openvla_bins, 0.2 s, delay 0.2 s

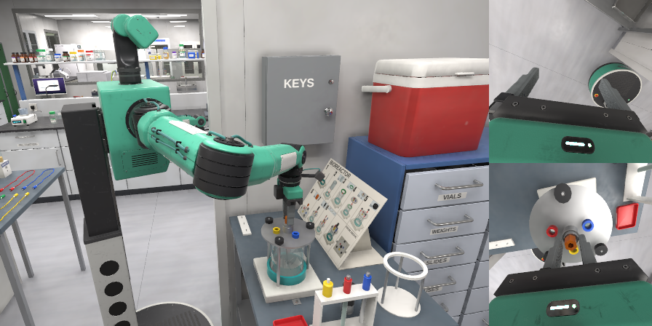R 138 174 962, 2 94 34, 18 34 -92, 30. L -272 -62 1925, 2 94 35, 44 30 -84, 110. Base. Camera 736, -2 -94 -35

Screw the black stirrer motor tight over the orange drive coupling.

138 120 116 126 106 119 70 128 128 128 128 128 128 255 128 128 128
